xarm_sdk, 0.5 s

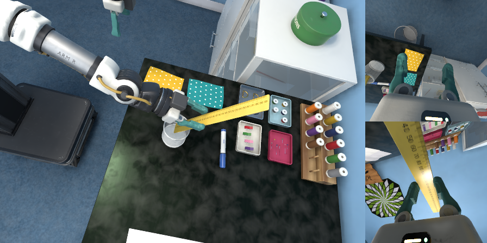R 778 -68 204, 95 -2 -32, 2 100 0, 29. L 497 173 200, 0 0 -100, 0 100 0, 72. Camera 705 -281 678, 6 38 -92, 97 20 15
right.set_servo_cartesian([778.0, -67.6, 203.6, -179.5, 71.4, 179.5])
right.set_gripper_position(346)
left.set_servo_cartesian([497.5, 173.4, 199.9, -180.0, -0.1, 180.0])
left.set_gripper_position(850)

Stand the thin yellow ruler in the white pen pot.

right.set_servo_cartesian([758.7, -67.1, 134.8, -179.0, 71.6, 179.9])
right.set_gripper_position(277)
left.set_servo_cartesian([497.4, 173.4, 199.8, -180.0, 0.0, 180.0])
